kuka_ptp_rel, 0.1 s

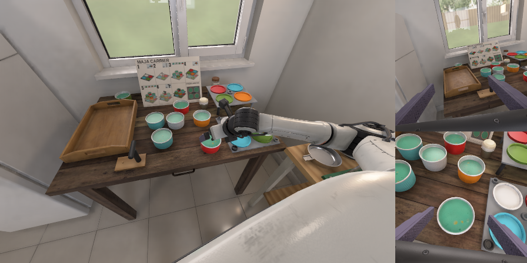R joints 40 62 -53 128 -143 79 63, 487 -278 97, 58 -4 -82, -7 -100 0, 128. L joints -17 22 83 143 -75 88 -21, 312 377 339, 91 -36 -23, -37 -93 -1, 128. Torso joints 336. Base. Camera 144 -33 546, 64 -29 -72, -41 -91 0

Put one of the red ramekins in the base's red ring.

R: PTP_REL {A1 0.12, A2 -0.35, A3 -0.05, A4 -0.08, A5 -0.10, A6 0.27, A7 0.03}
